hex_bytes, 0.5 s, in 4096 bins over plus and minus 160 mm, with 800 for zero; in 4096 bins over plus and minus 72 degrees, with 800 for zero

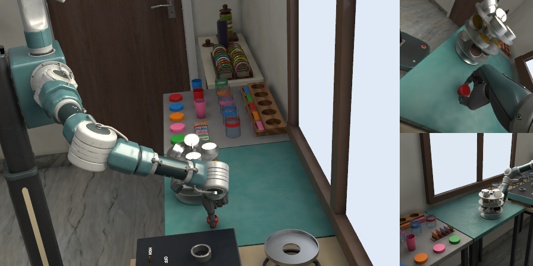R -46 912 1242, 0 100 -1, -7 1 100, 17, tips 15 24 124, 15 68 125, 6 45 62, -10 43 56, -22 42 51. Base. Camera 1745, -4 46 89, 100 9 0

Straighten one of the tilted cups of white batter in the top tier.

800800800800800800B127F875A80A7F78AA80B80080284B8027E083D7F97FE82A800800800
